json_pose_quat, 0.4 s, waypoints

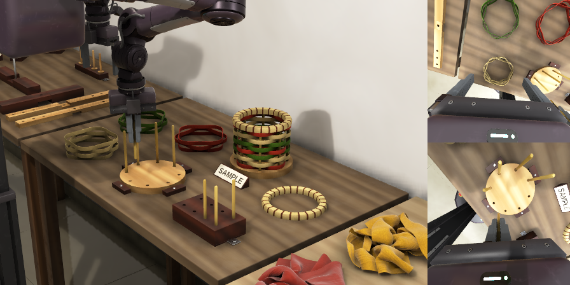R 282 -28 146, 0 -1 -100, 88 -47 0, 6. L 373 286 236, 0 0 -100, 26 -97 0, 110. Base. Camera -565 -1444 821, 56 73 -39, 79 -61 -1
{"right": {"position": [0.282, -0.028, 0.146], "rotation": [0.003, 0.856, 0.516, 0.000], "gripper": 0.006}, "left": {"position": [0.373, 0.286, 0.236], "rotation": [0.000, -0.991, -0.130, 0.002], "gripper": 0.110}, "base": [0.000, 0.000, 0.000]}

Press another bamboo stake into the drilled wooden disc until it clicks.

{"right": {"position": [0.276, -0.003, 0.099], "rotation": [0.000, 0.856, 0.517, 0.000], "gripper": 0.000}, "left": {"position": [0.373, 0.285, 0.236]}}
